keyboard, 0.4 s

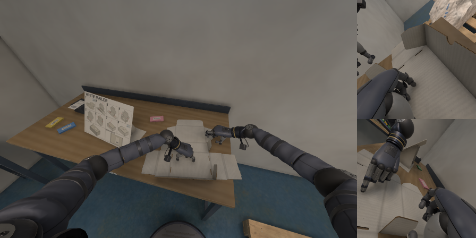R 204 601 449, -35 93 14, -85 -37 37, 30, tips 16 16 107, 16 78 108, 6 43 74, -10 40 66, -21 39 60. L 42 665 349, 0 100 2, -100 0 8, 53, tips 15 -1 124, 15 -93 125, 6 -44 74, -9 -40 66, -21 -39 59. Base. Head 6 43. Camera 1481, 0 69 73, 100 0 0

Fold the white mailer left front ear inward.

R> d1 r18 s6 k1 q1 l2 z23 thumb 0 -13 14 index 0 11 12 L> a12 r86 s10 q9 l4 z15 thumb 1 10 -2 index -1 -26 -3
